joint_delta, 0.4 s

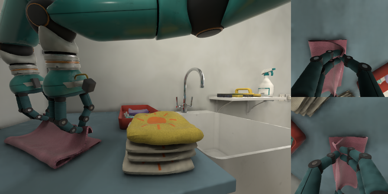R joints 121 13 -80 77 85 -86 -65, 462 164 65, 26 -1 -97, -88 41 -24, 0, tips 0 -7 145, 12 8 145, -12 8 147. L joints 137 10 133 90 -101 -73 91, 563 347 69, 18 -15 -97, 89 -40 23, 0, tips 0 9 146, 12 -5 146, -12 -3 147. Torso joints 431. Base. Head -3 3. Camera 194 -4 155, 100 -5 -5, -5 -100 0

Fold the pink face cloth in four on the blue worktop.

R476495489467493512467500t500529481i500482491m500474486 L462489501461522510524500t500470481i500522488m500526485 T499 B500500500 E501500
